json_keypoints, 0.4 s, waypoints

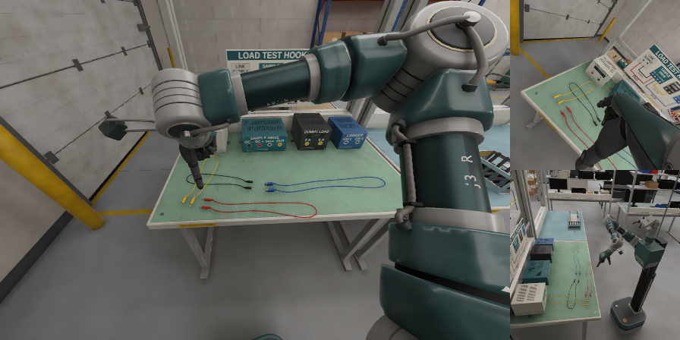R 486 24 318, 0 0 -100, 100 0 0, 72, tips 15 -12 123, 16 105 124, 6 44 74, -10 40 66, -21 39 60. Base. Head -16 42. Camera 134 -25 606, 71 -20 -67, -27 -96 0
{"arm": {"points": [486.4, 23.2, 438.2, 440.1, 23.6, 318.4, 532.0, 23.6, 318.1], "thumb": [15.1, -12.3, 123.0], "index": [15.6, 105.5, 123.8], "middle": [6.0, 43.7, 74.4], "ring": [-10.0, 39.8, 66.0], "little": [-21.4, 38.9, 59.7]}, "base": [0.0, 0.0, 0.000], "head": [-0.277, 0.734]}

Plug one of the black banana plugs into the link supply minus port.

{"arm": {"points": [485.0, 23.2, 438.5, 438.8, 23.4, 318.6, 530.5, 23.4, 318.4], "thumb": [14.9, -12.0, 123.1], "index": [15.8, 105.6, 124.2], "middle": [5.8, 43.1, 75.1], "ring": [-10.0, 39.9, 65.9], "little": [-20.6, 39.1, 59.5]}, "base": [30.5, 22.9, -0.029]}
